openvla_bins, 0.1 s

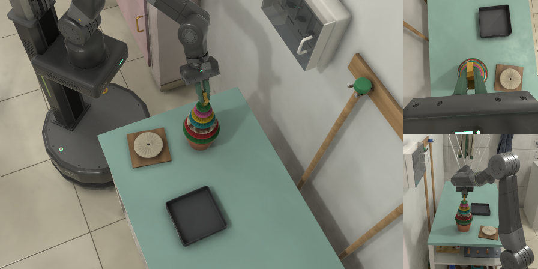R 7 -117 1419, 15 80 58, -91 34 -25, 12. Base. Camera 1454, 5 -49 -87

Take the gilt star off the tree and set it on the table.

129 125 123 128 128 128 18 128 128 128
